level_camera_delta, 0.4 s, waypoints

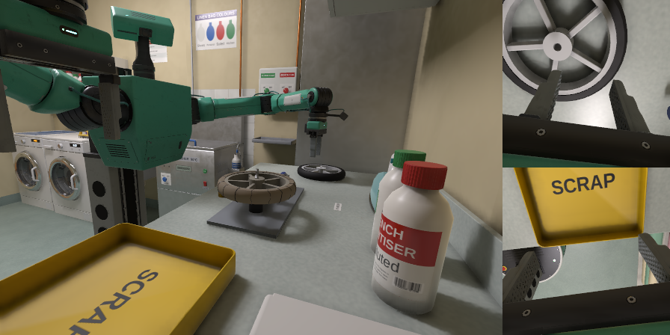R -213 30 281, 0 100 0, -31 0 -95, 110. L 253 149 923, 0 100 -1, -51 -1 -86, 54. Base. Camera 248, 1 22 97, 100 -2 0

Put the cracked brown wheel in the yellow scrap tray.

R500500500 L536509525500495500501 B500500500
